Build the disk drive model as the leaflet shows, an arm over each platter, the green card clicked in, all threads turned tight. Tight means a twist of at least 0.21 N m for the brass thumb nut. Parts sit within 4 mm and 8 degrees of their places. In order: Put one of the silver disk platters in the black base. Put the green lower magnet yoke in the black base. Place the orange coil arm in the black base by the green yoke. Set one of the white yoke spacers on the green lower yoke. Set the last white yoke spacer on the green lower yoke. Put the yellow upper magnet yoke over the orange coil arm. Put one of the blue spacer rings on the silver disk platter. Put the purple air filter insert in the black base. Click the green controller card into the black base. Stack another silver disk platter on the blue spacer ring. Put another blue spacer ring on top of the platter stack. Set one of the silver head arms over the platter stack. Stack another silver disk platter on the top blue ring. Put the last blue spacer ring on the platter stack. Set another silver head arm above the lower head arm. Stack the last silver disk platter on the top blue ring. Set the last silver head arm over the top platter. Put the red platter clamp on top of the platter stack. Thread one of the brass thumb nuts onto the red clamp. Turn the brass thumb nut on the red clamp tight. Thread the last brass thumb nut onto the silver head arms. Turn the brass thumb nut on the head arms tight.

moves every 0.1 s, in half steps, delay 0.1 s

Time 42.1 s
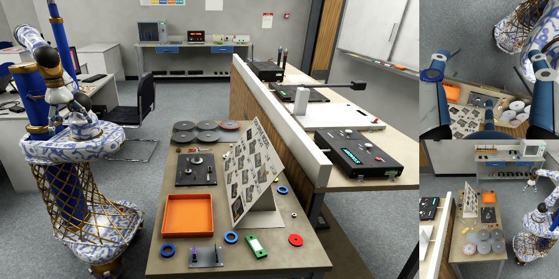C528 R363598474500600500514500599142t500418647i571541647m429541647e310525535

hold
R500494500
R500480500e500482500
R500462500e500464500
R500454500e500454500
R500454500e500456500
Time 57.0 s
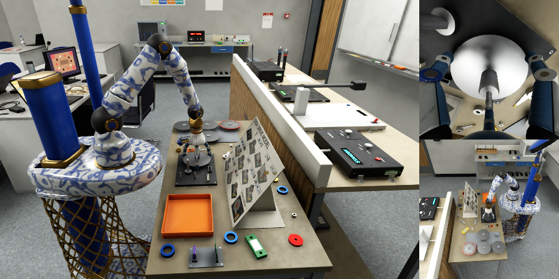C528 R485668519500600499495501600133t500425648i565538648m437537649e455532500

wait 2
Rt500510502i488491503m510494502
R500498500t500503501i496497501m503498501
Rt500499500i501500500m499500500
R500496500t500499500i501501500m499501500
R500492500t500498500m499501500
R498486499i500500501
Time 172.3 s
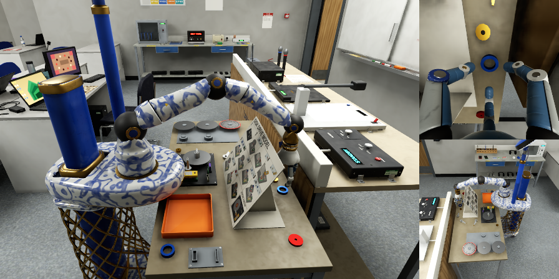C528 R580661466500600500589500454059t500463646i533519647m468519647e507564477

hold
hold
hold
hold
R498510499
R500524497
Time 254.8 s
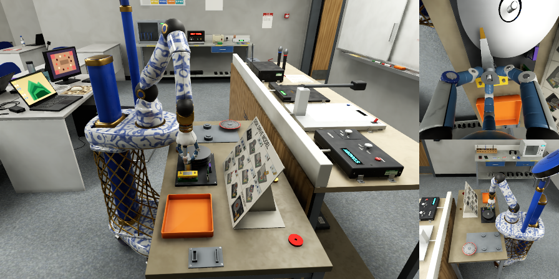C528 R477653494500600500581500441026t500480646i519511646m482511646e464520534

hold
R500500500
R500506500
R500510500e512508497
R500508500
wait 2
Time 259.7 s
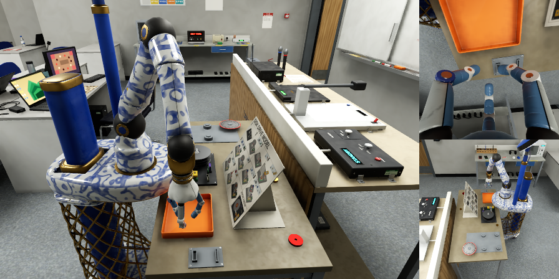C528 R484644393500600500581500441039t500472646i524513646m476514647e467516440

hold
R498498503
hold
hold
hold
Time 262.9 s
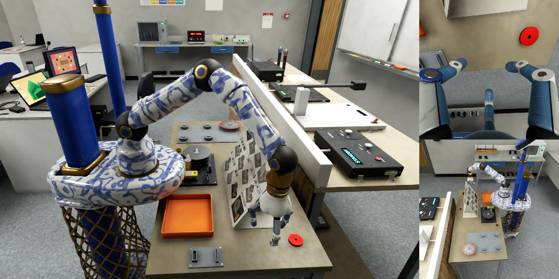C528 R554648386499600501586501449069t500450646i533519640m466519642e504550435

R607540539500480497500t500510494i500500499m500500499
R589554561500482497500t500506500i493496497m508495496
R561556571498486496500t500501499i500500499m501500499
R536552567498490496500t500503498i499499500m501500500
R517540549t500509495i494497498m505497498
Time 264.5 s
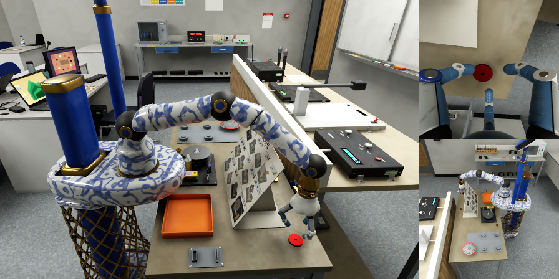C528 R578665405500600500593500464058t500463639i532518639m468519639e511566434

hold
hold
hold
R492504488
R483512476
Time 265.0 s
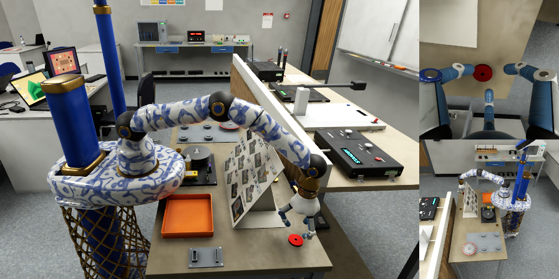C528 R578665404500600500593500464058t500463639i532518639m468519639e510565432

R482532475
R487550484
R493550492
R497534498
R500516500500500500500
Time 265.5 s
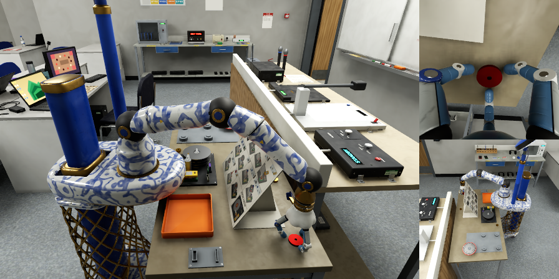C528 R575674401500600500593500464058t500463638i532519639m468519639e511570429

hold
R500510500t500499501
hold
Rt500501500i498499497m502499497
Rt500505495i496498494m504498494
Rt500505495i496498495
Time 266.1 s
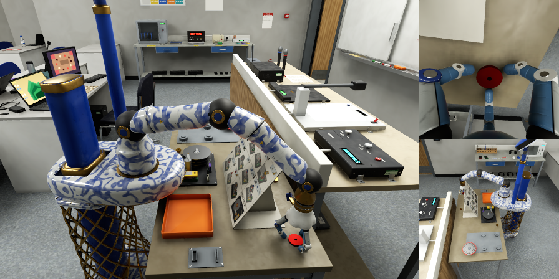C528 R575675401499600500593501464056t500464637i531518637m469518637e511570429

Ri496498497m504498497
Ri496497499m504497499
Ri496498500m504497500
Rt500502500i495497500m505497500
Rt500503500i495497500m505498500
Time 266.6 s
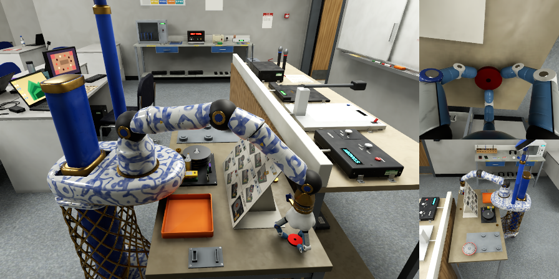C528 R575676401500600500593500464044t500468633i525514633m475514633e511571429

Rt500499501i499499499m501500499
Rt500501499i496498497m504498497
Rt500504498i494497496m506496496
Rt500506498i492496496m508496496
R500496500i493496497m507496497
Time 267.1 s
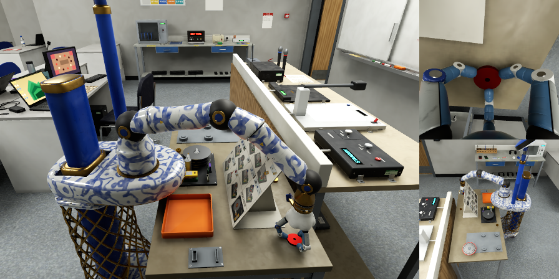C528 R575676401500600500593500464041t500468633i523513632m477513632e511571429

R500484500t500505498m506496497
R501462498
R505430497
R511398496i494496497
R515380497
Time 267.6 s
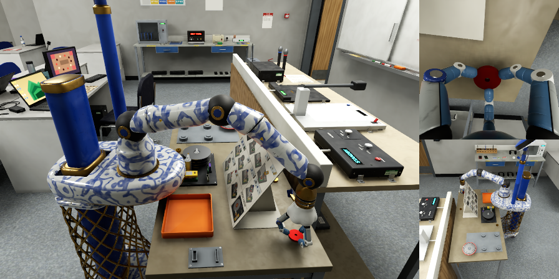C528 R576665400500600500593500464040t500469633i523513632m477513632e509563429

R522372497
R527370501
R528370507
R525370520
R518376538
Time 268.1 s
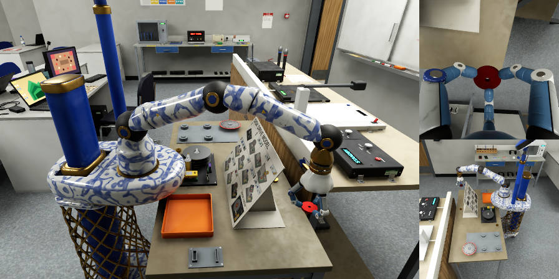C528 R582632401500600500593500464040t500469633i523513632m477513632e507557430

R504386562
R488400582
R470418599
R457438609
R444456614
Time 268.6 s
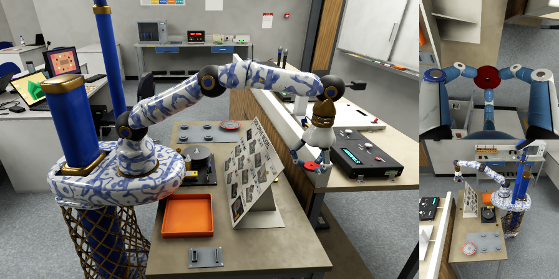C528 R578605423500600500593500464040t500469633i523513632m477513632e499539443

R436470615
R429482615t500506497
R426492612m505495497
R423500610
R420504610502498501500
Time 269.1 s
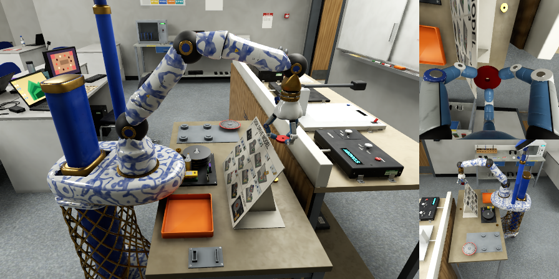C528 R559601452501600499593499464040t500469633i523513632m477513632e479521456

R418508609
R416514605
R415520603502498501500
R413522599
R413526597500498503500
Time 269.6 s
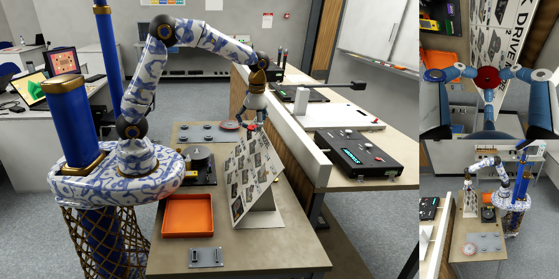C528 R537605478501600500594499466040t500469633i523513632m477513632e462513462

R411532595
R411538593502498501500
R409540588
R406546586503498502500
R409554578i495495497m505495498
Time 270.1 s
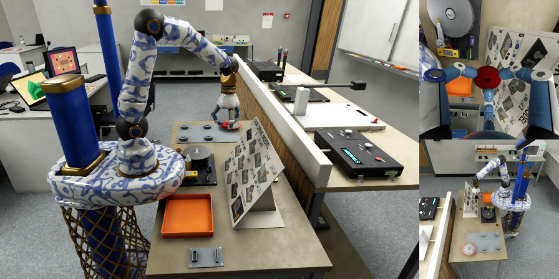C528 R515614500501600499594499467040t500469633i523513632m477513632e453510465

R411564573502498501500
R412572565
R415586555502496501500
R426596541
R447600524
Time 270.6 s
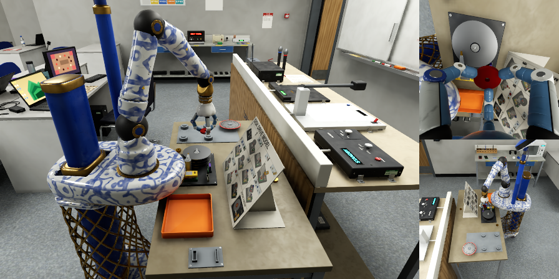C528 R492633516500600499595500469040t500469633i523513632m476513633e455513475

R467592512
R485568503
R494542498
R500520497
hold
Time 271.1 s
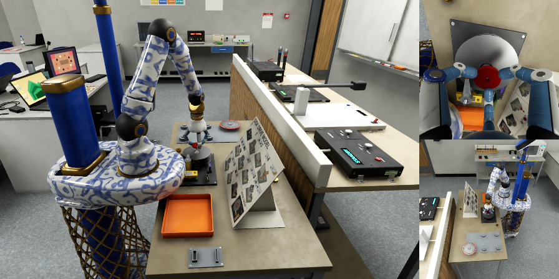C528 R486651518500600500595500469040t500469633i523513632m476513633e461519484

hold
hold
R497502498
R495504493
R497506495
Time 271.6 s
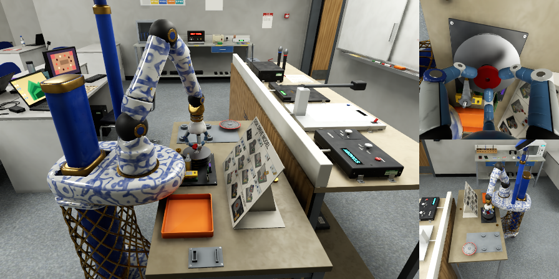C528 R485652518500600500595500469040t500469633i523513632m476513633e461519484

R500508497
R500510500
R500508500
R500504500
hold
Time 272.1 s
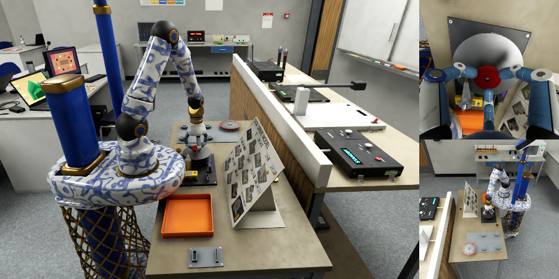C528 R485654518500600500595500469040t500469633i523513632m476513633e462520485

hold
R498510499
R498518499i496495498
R500520500
R500516500
R500510500
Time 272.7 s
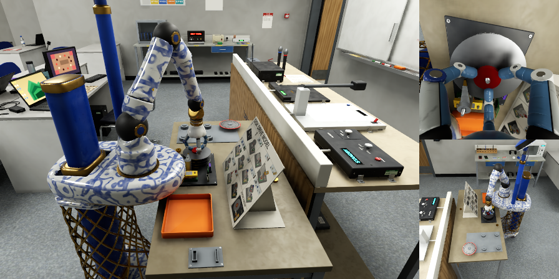C528 R485658518500600500595500469040t500469633i524513633m477513633e464522488

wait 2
Rt500503499i497498499m502498499
R500500500t500500501i499500500m501500500
R500498500t500500499i501500500m499500500
R500496500t500499502i502501500m499501500
R500492500t500497504i502501500m498501500
R500488500t500498504i503501500m497501500
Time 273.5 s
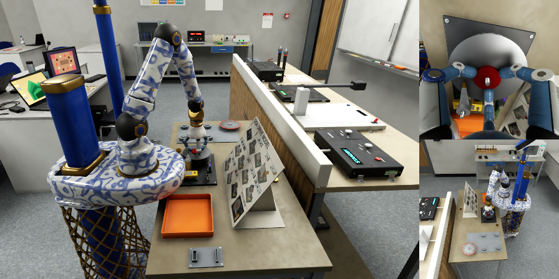C528 R485657518500600500595500469044t500467635i525514633m475514633e464522488

R500478500t500492509i509505508m491505508
R500468500t500492507i508505508m492505508
R500456497t500495503
R500450497t500501499m498502502
R500458500t500500499
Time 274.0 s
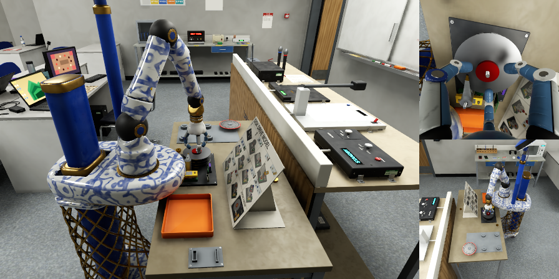C528 R485649518500600500595500469063t500459643i534519641m466519640e459517481

R499474502t500501498
R500488500t500501499
R500496500
hold
hold
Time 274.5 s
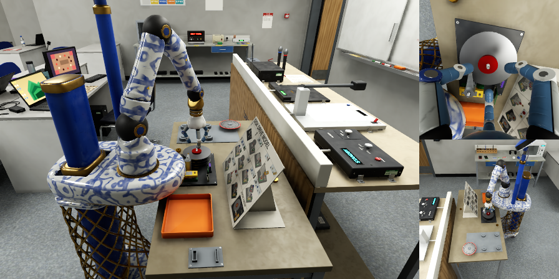C528 R485645518500600500595500469062t500461641i534519641m466519641e457515479

Rt500498501i501501501m498501501
Rt500487505i510506505m490506505
Rt500472507i521513507m481511507
Rt500464505i530518505m472516506
Rt500471501i527516501m475515502
Rm481511499
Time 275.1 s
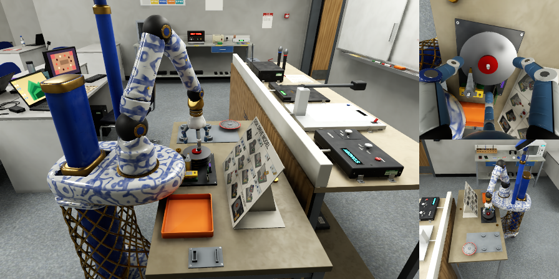C528 R485645518500600500595500469121t500429649i559534648m443533649e457515479

Rt500493498i508505498m490506498
hold
hold
R511488496500498500500t500511500i495497500m504497500
R522474489500492500500t500514500i490494500m510494500
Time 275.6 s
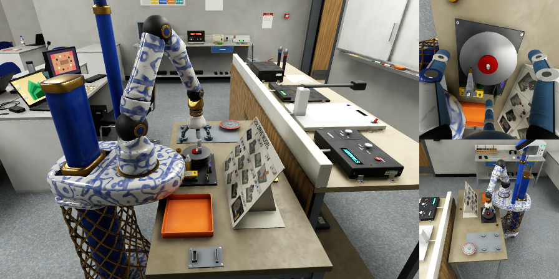C528 R485644518500600500595500469142t500418646i571541646m429541647e457515479

R537454483500472500500t500512500i490494500m510494500
R547440479498450499500t500507500i490494500m509495500
R557432477498432499500t500505500i490494500m509495500
R563430476498420499500t500505500i490494500m509495500
R566432476500416500500t500505500i490494500m509495500
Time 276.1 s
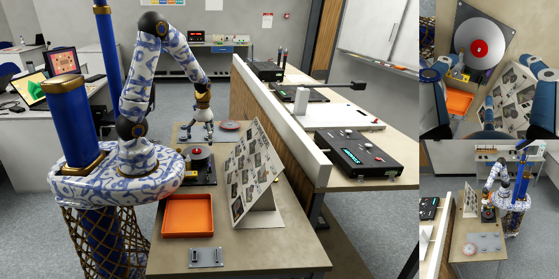C528 R497630513500600500600500509112t500435647i555532647m444532647e455512469

R567434477497416500500t500506500i490494500m509495500
R568436475497416500500t500507500i490494500m509495500
R571438475498416499500t500508500i490494500m509495500
R572442473500416500500t500508500i490494500m510495500
R574444475498416499500t500508500i489494500m510494500
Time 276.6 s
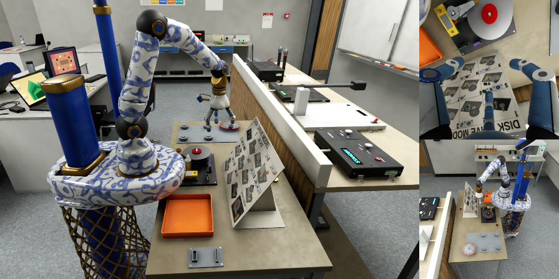C528 R517612506500600501560499580081t500446647i539522647m459524647e458512464

R577448474497416500500t500508500i489494500m510494500
R580450474497416500500t500510500i489494500m511493500
R581456470498418499500t500512500i495497500m511494500
R583460469498416499500t500512500i496497500m506497500
R585464468498416499500t500513500i498499500m504498500
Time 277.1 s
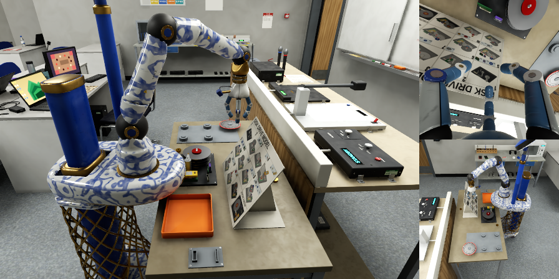C528 R535600500500600500496500600052t500460647i527515647m473516647e469515461

R586470469500416500500t500503499i494497499m506497498
R589478466500416500500t500509497i486492495m514492495e563536494
R588490463498416499500t500501500i499500500m501499500
R588504463498416499500t500507499i496497498m504497498
R584520462498416499500t500500501i507504502m493504502
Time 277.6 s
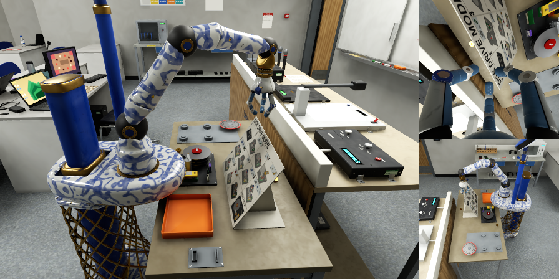C528 R558594492499600500428500570033t500471646i519511645m481511645e486526459

R576542463500416497500
R563562469501418498500
R544572477501432498500
R528576487500450497500
R512560494500472497500
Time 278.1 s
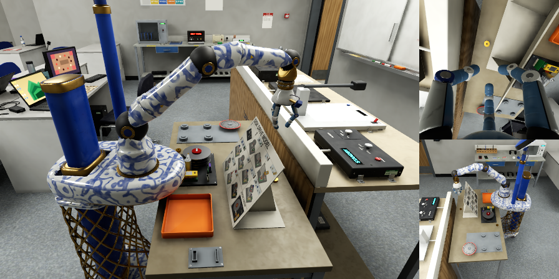C528 R574607484499600500400499509040t500471646i524514646m476514646e499539455

R504540498
R500520500
hold
hold
hold
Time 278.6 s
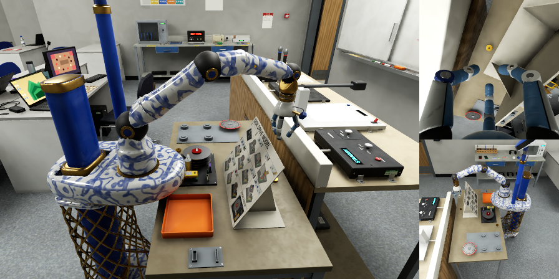C528 R575615483500600500400500501040t500471646i524514646m476514646e500540454

R500514500
R500534500
R502562501
R502584501
R500596500
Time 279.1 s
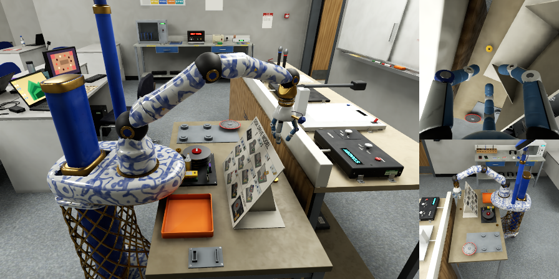C528 R576627484500600500400500501040t500471646i524514646m476514646e502543454

R500600500
R500600500500500500500
R500598500
R500594500
R500584500
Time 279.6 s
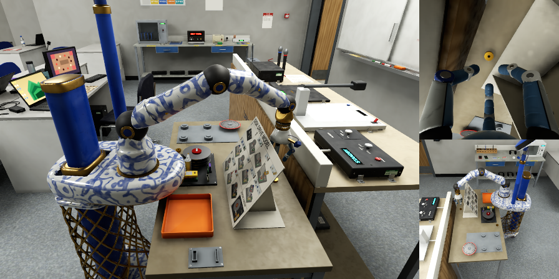C528 R576653484499600500400499501040t500471646i524514646m476514646e508554455

R500562500
R498540499
R498518499
hold
hold
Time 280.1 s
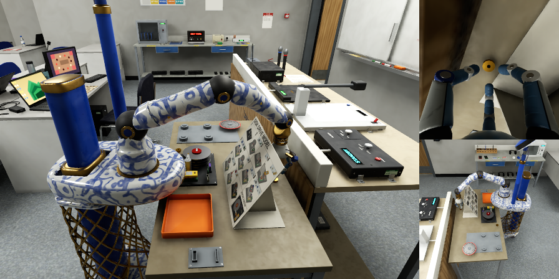C528 R575662483500600500400500501040t500471646i524514646m476514646e511559455

hold
R500510500
R501522498
R501538498
R500544500
R500540500
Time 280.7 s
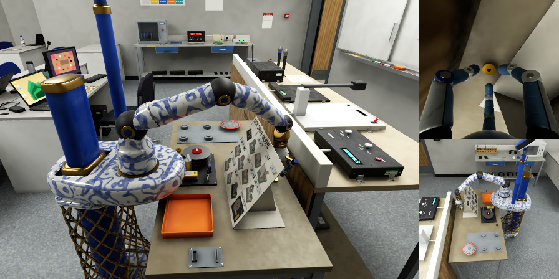C528 R576668483499600500400499501040t500471646i524514646m476514646e512563455

R500526500
R500512500
hold
R500504500
hold
Rt500502501i498499501m501499501
R500502500t500504501i497498501m503498501
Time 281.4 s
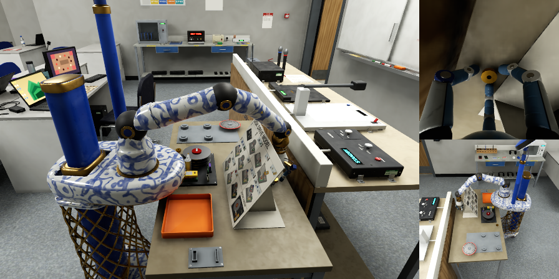C528 R576672483500600500400500501040t500472646i524514646m476514646e513565456

Rt500505500i496498500
R500502500t500506500i495497500m504497500
R501502498t500506500i495497500m505497500
Rt500505500i496498500
Rt500501500i495497500m504497500
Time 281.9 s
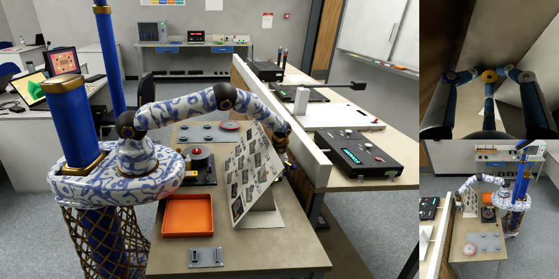C528 R576672483500600500400500501027t500479647i519511647m481511647e513565456

Ri500499500m505497500
Rt500502499i499499499m501499499
Rt500508497i493496497m506497497
R501500498t500513495i486492493m511493494
R498480499t500515493i482489490m516491491
R500452500t500513494i483489491
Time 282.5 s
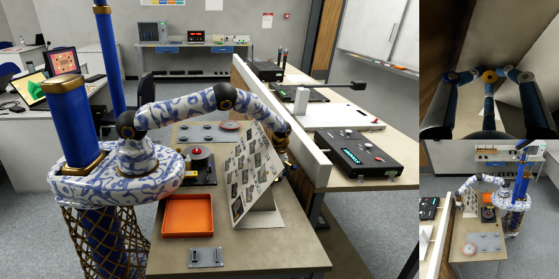C528 R576671483500600500400500501023t500482646i518511646m483509646e513564455

R500416500
R500388500
R498370499
R498366499
R500364500
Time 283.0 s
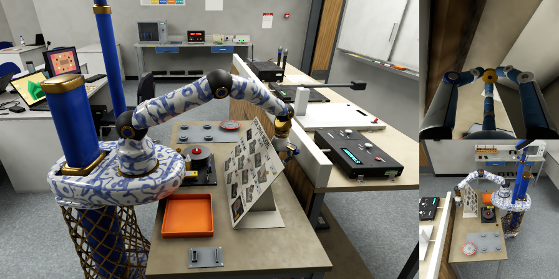C528 R576647483500600500400500501023t500482646i518511646m484509646e506549453

R499366502
R496364502500498500500
R490368503499494502500
R470374509499480502500i483488491m516493492
R445390518499468502500
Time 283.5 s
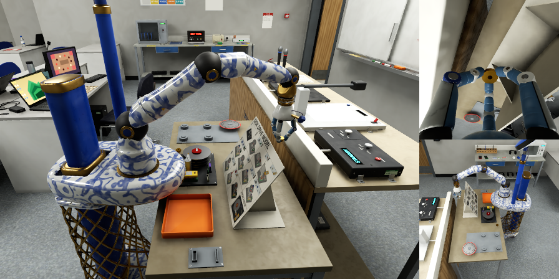C528 R573609484501600500400501495023t500482646i518511646m484509646e497537454

R415416527499462502500
R391448533500460503500e416424497
R379484539500460503500
R375508541500460503500
R377528542500458503500e433460482
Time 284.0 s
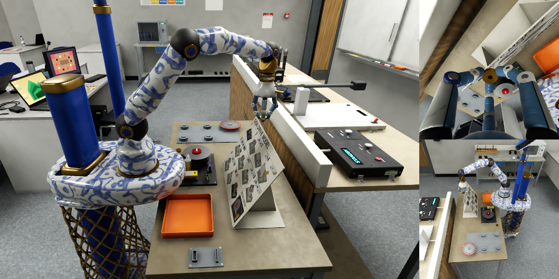C528 R549598492501600500407501464023t500482646i518511647m484510646e476519452

R379540542500458503500e451474471
R385552539500460503500e467484471
R388560541500460503500e478490480
R389566542500460503500e491496485
R394570543500460503500e515508481
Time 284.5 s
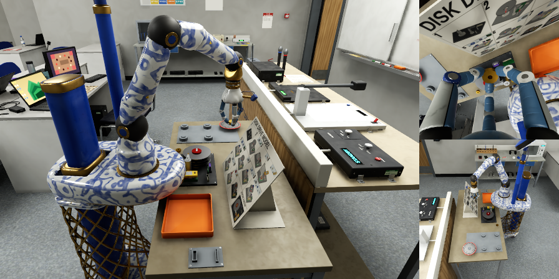C528 R519610502501600500426500433023t500482646i518511647m484510646e468514447

R399576543502460501500e544524477
R404582543502458501500e568538482
R408586544502458501500e568540511
R415588545502462501500
R432584540502470501500
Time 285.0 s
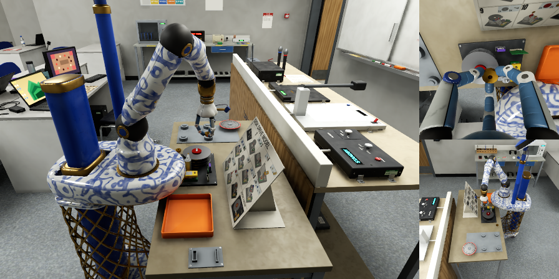C528 R494632512501600499455500411023t500482646i518510647m484510646e481522449

R449576531502478501500i482490490m514493493
R471558518502488501500
R488538508
R496518502
hold
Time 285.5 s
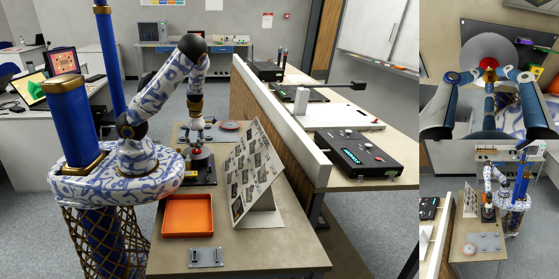C528 R484647518500600500467500406023t500482646i518511646m484510646e488528459

hold
hold
R502500501
R500504503
R500506503
R500506500
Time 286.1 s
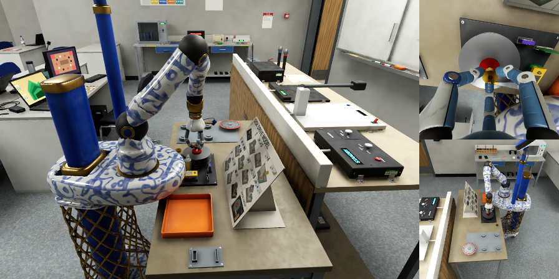C528 R484648518500600500467500406023t500482646i518511646m484510646e489529460

R500508500
R498508499
hold
hold
hold
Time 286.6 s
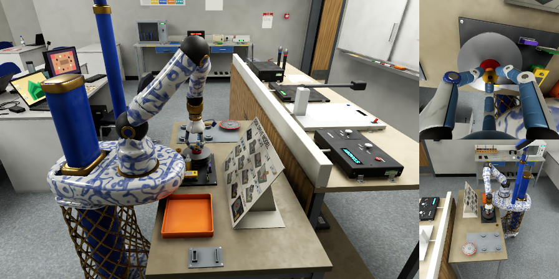C528 R484650518500600500467500406023t500482646i518511646m484510646e489529461

R500504500
R500508500
R500506500
R500502500
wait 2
R500500500500514500500
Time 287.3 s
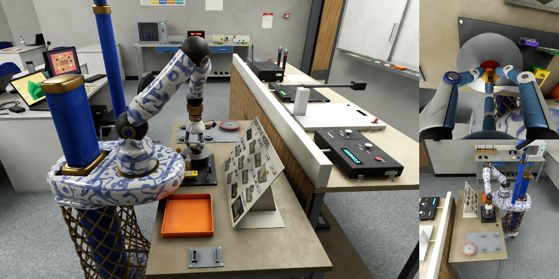C528 R484651518500600500467500406022t500482646i518511646m484510646e490530462

R500500500500534500500
R500500500500556500500
R501500498500574500500
R501500498500594500500
R501500498500610500500
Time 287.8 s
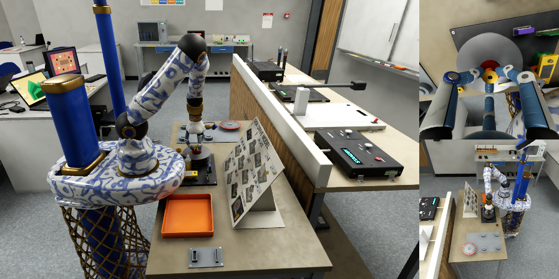C528 R485651518500600500429500429023t500482646i518511646m484510646e485526465

R501500498500618500500
R501500498500620500500
R501500498500616500500
R501500498500618500500
R501500498500620500500
